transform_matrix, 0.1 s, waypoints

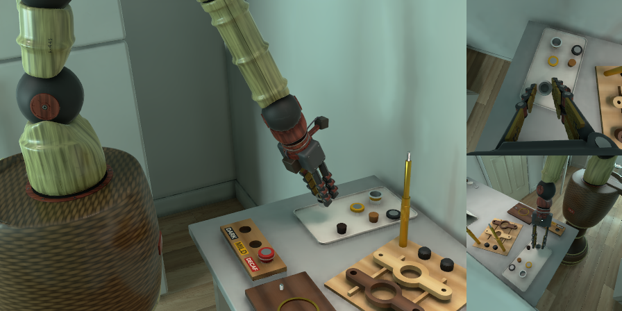R 590 96 849, 35 27 -90, 61 -80 0, 35. Camera 366 -1098 1584, 2 89 -46, 100 -6 -8
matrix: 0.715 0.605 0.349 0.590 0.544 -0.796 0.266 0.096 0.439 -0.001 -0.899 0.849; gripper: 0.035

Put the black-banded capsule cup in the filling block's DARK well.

matrix: 0.718 0.606 0.343 0.540 0.543 -0.795 0.269 0.088 0.435 -0.007 -0.900 0.869; gripper: 0.032
